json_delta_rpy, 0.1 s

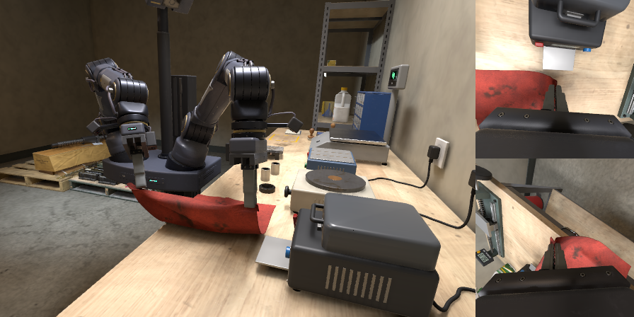R 561 302 101, 39 37 -84, -71 -45 -54, 2. L 564 556 102, 20 12 -97, 98 -1 20, 2. Camera 1036 672 321, -92 -28 -27, -30 95 3

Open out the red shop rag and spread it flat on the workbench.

{"right": {"position": {"x": 15.0, "y": -0.3, "z": -15.2}, "rotation": {"roll": 0.6, "pitch": -1.4, "yaw": 0.0}, "grip": 0.01}, "left": {"position": {"x": 15.0, "y": 0.1, "z": -15.4}, "rotation": {"roll": 0.8, "pitch": -1.1, "yaw": 0.0}, "grip": 0.00}}
